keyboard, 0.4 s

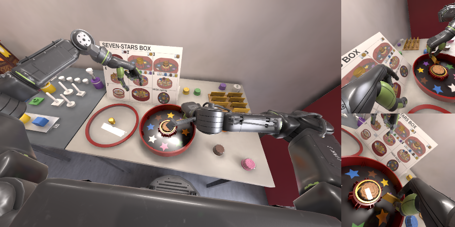R 67 437 291, -1 99 12, -20 -12 97, 0, tips 14 39 124, 16 53 125, 6 45 63, -10 43 56, -22 42 51. L -170 346 421, 20 94 -29, -84 1 -54, 33, tips 15 -14 124, 15 -80 125, 6 -43 74, -10 -40 66, -22 -39 60. Base. Camera 505, 0 80 60, 100 0 0

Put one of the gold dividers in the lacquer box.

R> a1 f4 w2 k1 e3
